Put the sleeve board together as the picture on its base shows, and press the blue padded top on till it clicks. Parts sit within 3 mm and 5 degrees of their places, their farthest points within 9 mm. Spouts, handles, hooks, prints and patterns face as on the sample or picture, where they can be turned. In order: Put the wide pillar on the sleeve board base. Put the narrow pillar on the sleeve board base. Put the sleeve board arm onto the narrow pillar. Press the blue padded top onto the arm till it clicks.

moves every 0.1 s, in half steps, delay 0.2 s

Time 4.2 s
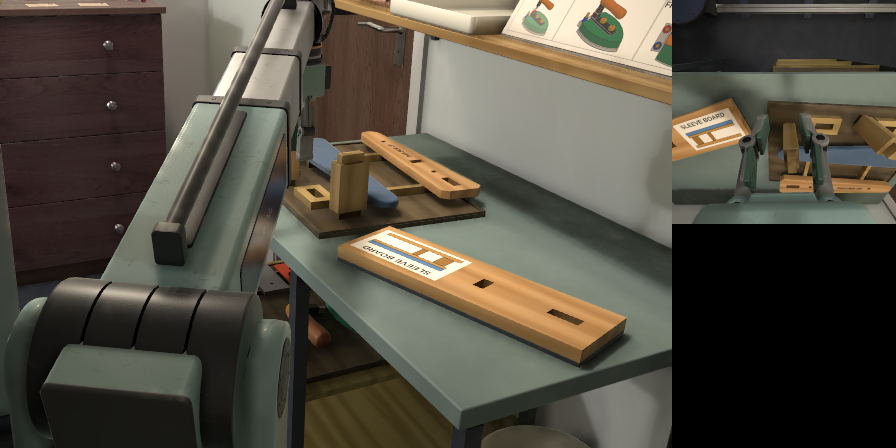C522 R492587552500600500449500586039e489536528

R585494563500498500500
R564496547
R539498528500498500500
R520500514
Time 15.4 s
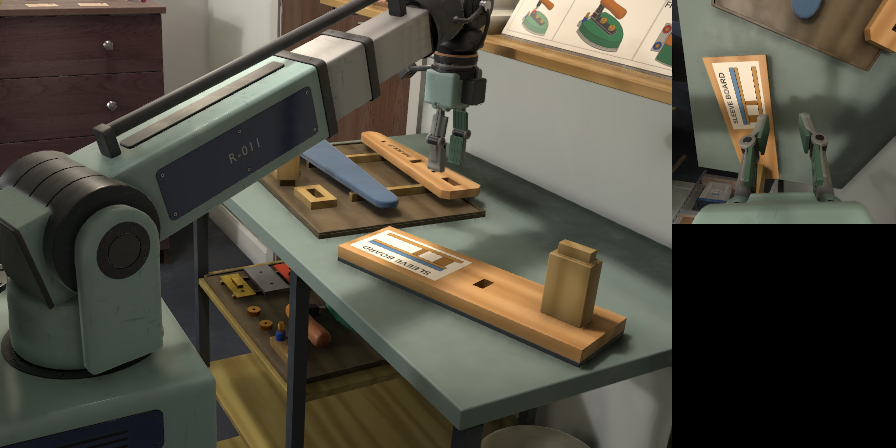C522 R541586545501600500569499573038e521537532

B500570501
B500568501
B500565500
B500561500
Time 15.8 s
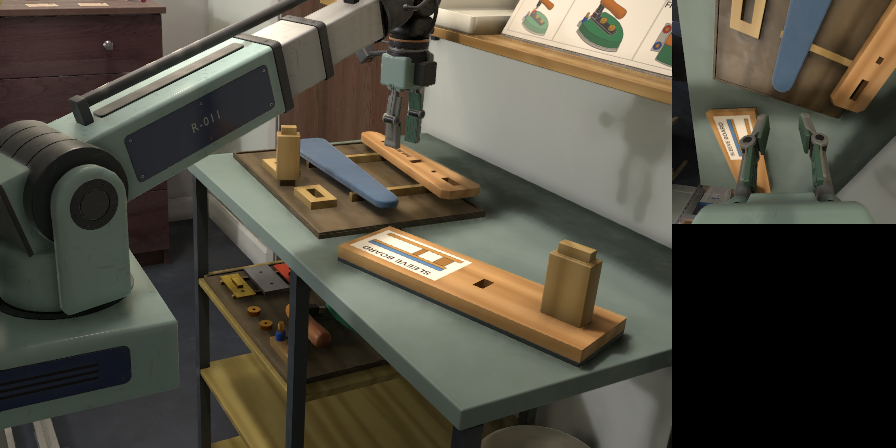C522 R526586572501600500569499573038e507537559

B500557500
B500553500
B500547500
B500541500
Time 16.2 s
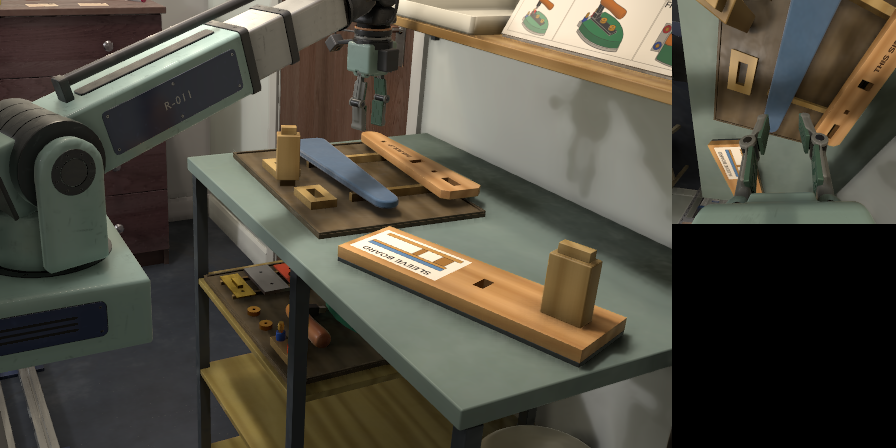C522 R514586595501600499569499573038e495537581

B500535500
B500529500
B500522500
B500514500
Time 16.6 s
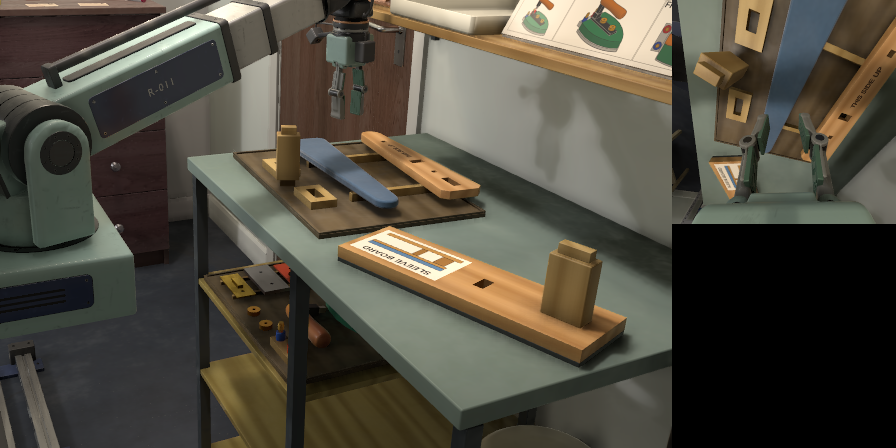C522 R506586610501600499569499573038e487537595

B500507500
hold
hold
hold
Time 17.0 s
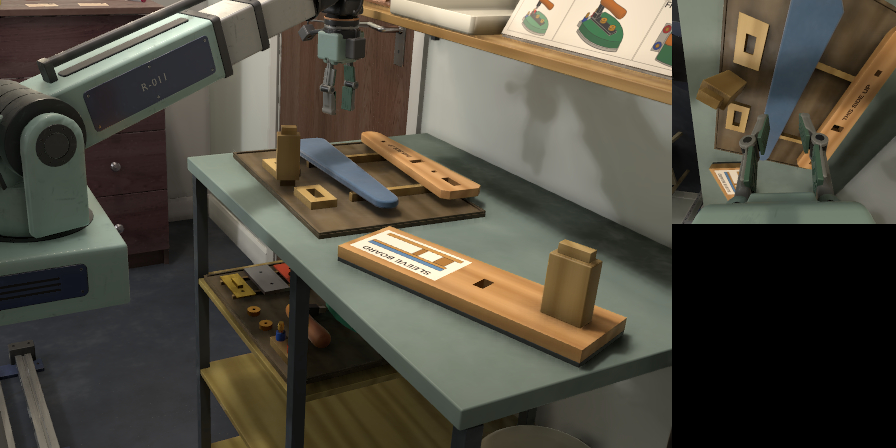C522 R503586615501600499569499573038e485537598

R494498497500494500500
R489496494500486500500
R480492488500476500500
R471492482500466500500
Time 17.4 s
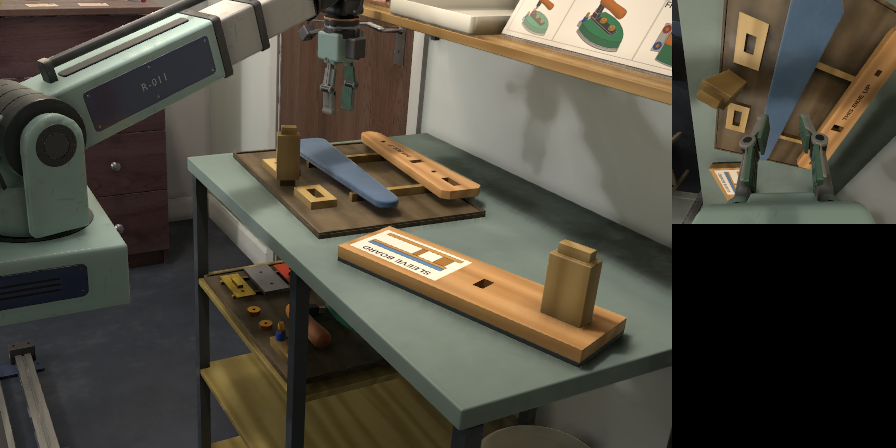C522 R503586615501600500567499574038e485536598

R464494477500458500500
R460496474500454502500
R458498474500452502500
R456500473500452502500
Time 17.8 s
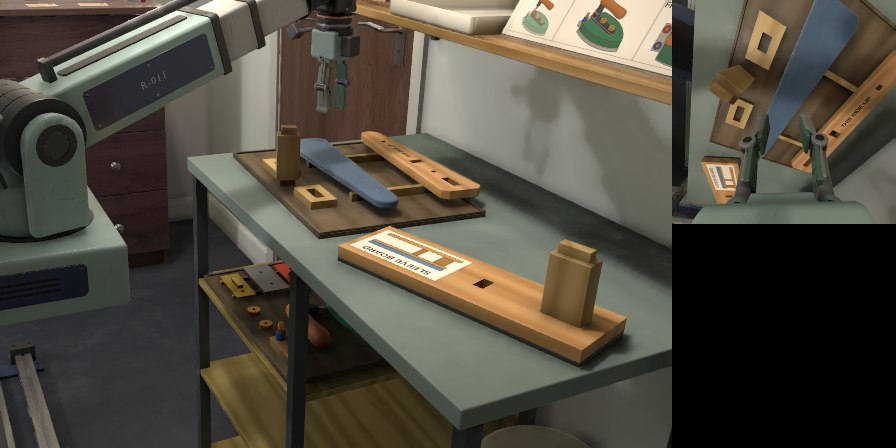C522 R498585612502600500553499585038e480536594

R456500473500452500500
R457500471500452500500
R457498471500450500500
R457498471500450502500
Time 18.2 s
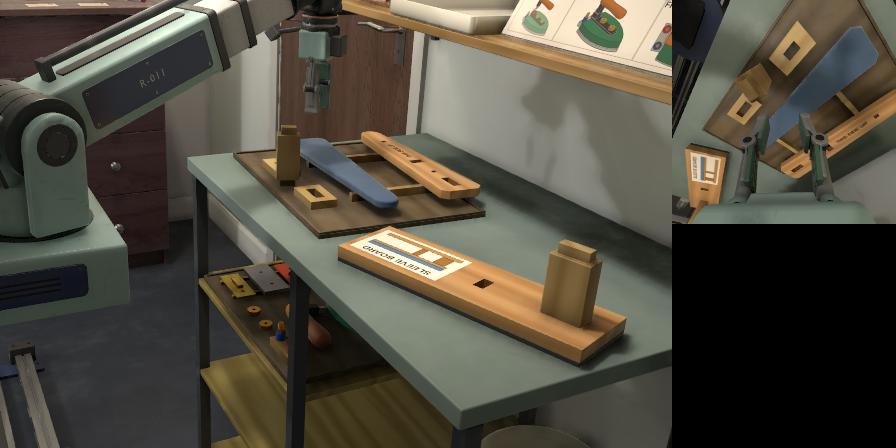C522 R492585608501600500529500596038e474536590

R458500474500452502500
R462500476500456502500
R467500479500464502500
R476500485500474500500
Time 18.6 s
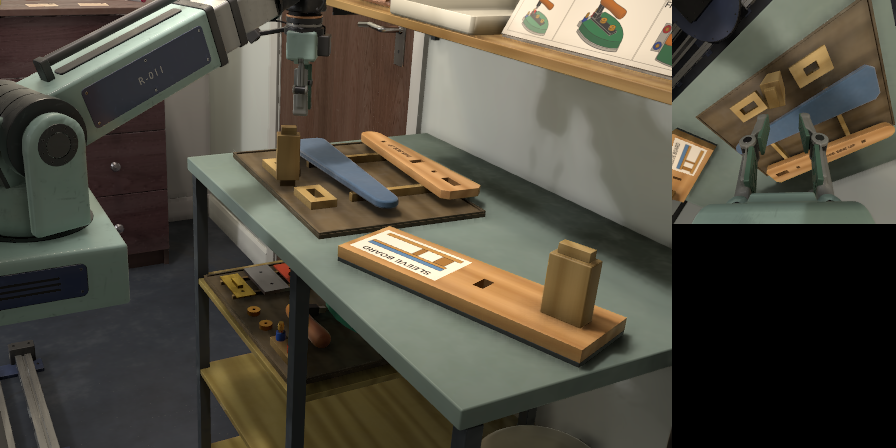C522 R485585603500600500503500600038e468536585

R485500491500484500500
hold
hold
hold
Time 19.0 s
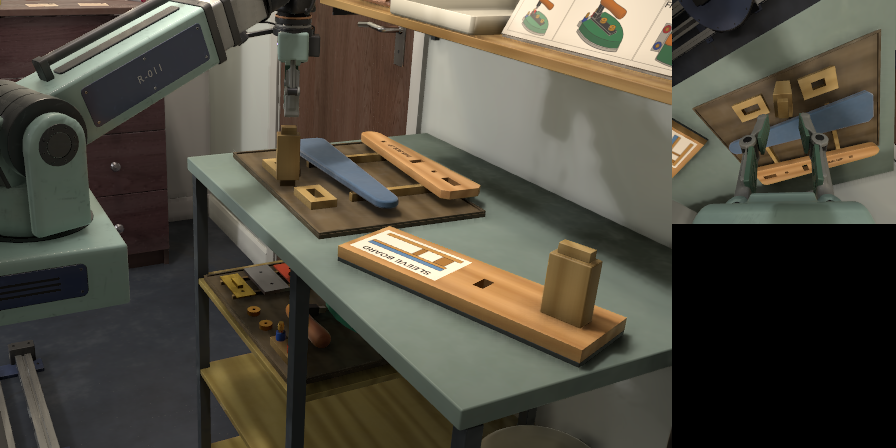C522 R481585601500600500489500599038e465536583

hold
R500514500
R500528502
R498540502
R498542502500500500485
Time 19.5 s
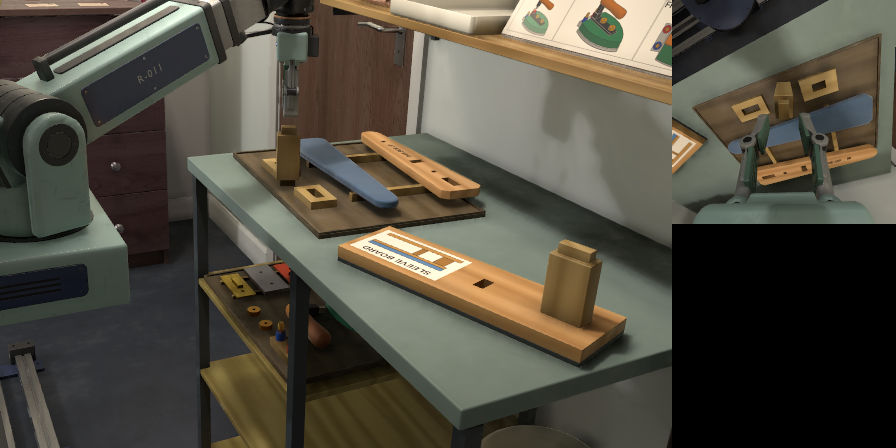C522 R481585601500600500488500599038e465538583

R498536500
R500528500
R500520500
hold
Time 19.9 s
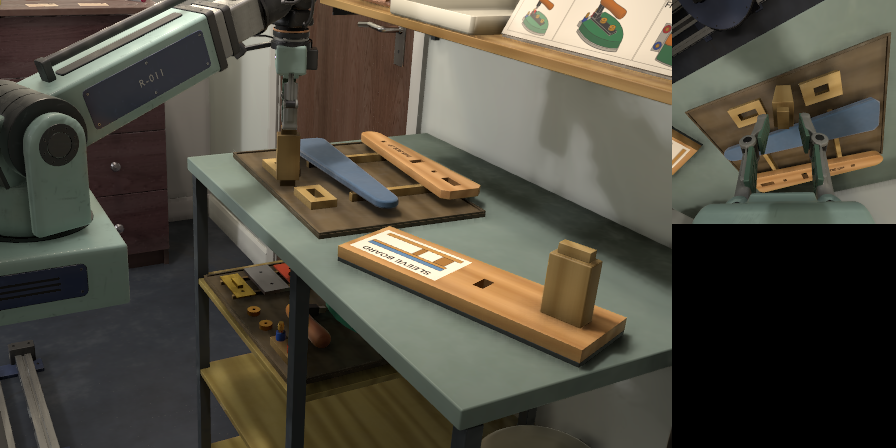C522 R481591601500600500488500599029e465543583

hold
R500500500500500500484
hold
hold
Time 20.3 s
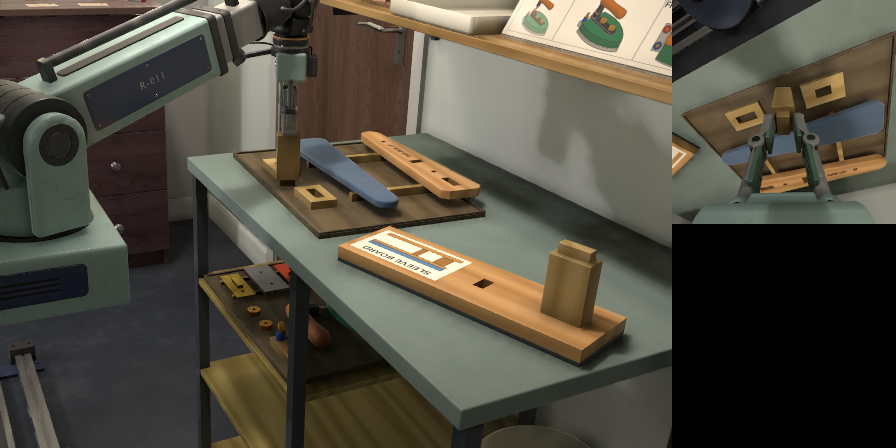C522 R481593601500600500488500599020e465544583

hold
R500496500500500500492
R500480500
R503462494500498500500
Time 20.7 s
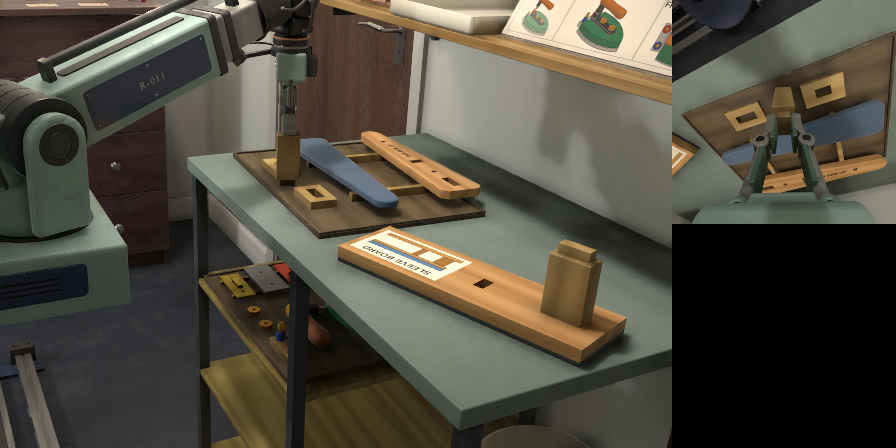C522 R481593601500600500488500599015e465544583

R519450473500494500500
R539448446500490500500
R561460418500484500500
R575474396500480500500
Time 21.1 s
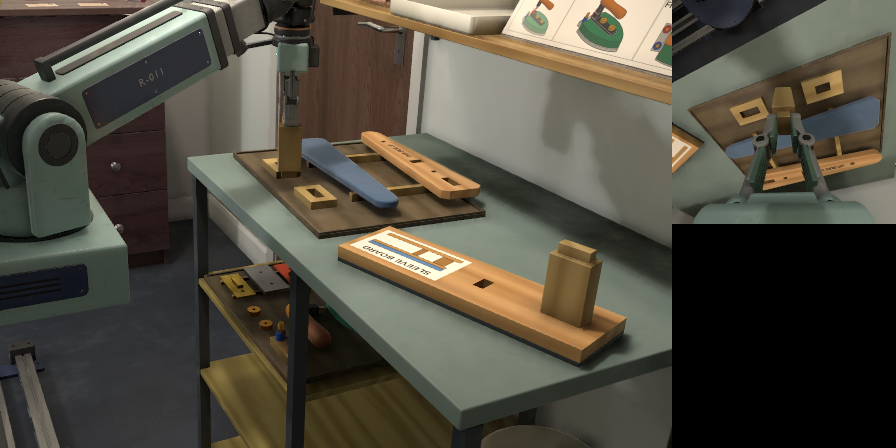C522 R483587598500600500486500599015e467538581

R584486384500478498500
R587494378500478498500
R587498376498478498500
R587500376498476498500
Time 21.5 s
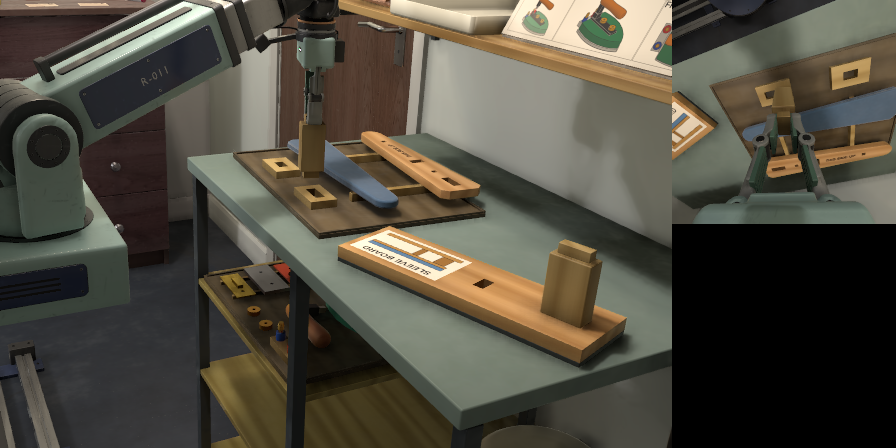C522 R495584581500600501475499597015e477536567

R587500376498476500500
R587500376498476500500
R587500376498476500500
R587500376498476500500
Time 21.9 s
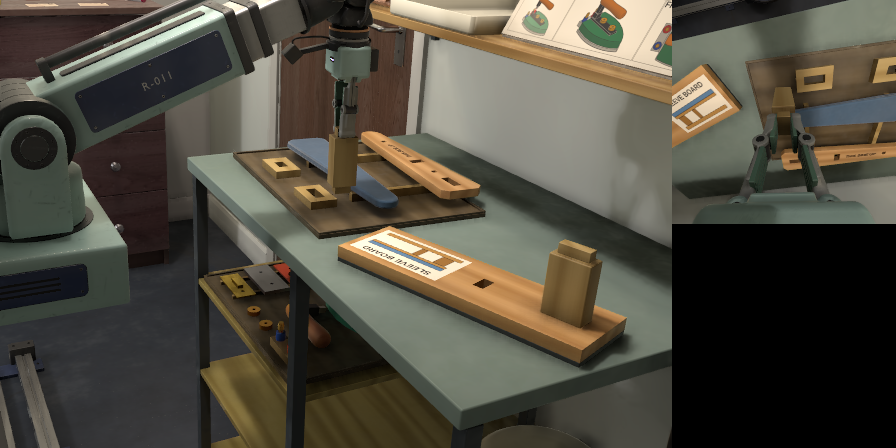C522 R509583562500600501463499593015e488536551

R589500377498476500500
R589498377498478500500
R589498377498478498500
R587498376498476498500
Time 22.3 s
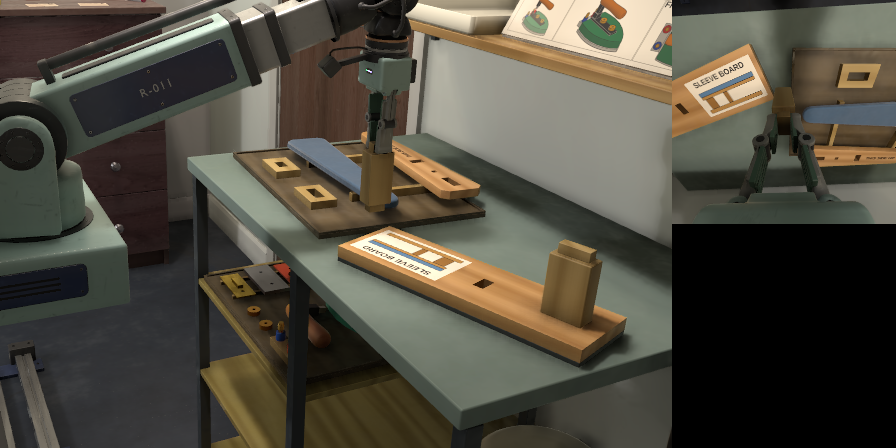C522 R523583543500600501451499587015e500535536

R587500376498476500500
R587500376498476500500
R589500377498478500500
R587500376498478500500
